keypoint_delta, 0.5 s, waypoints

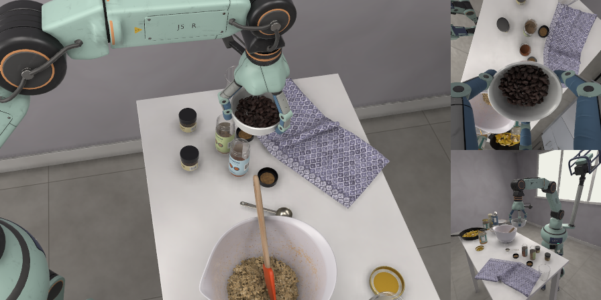R 82 742 626, 3 100 4, 98 -4 18, 98, tips 0 -59 147, 49 27 147, -49 28 147. Camera 1924, 2 81 58, 100 -2 0

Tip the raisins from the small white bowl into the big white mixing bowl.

R509510374566504579531475493t500513500i479488497m521486497
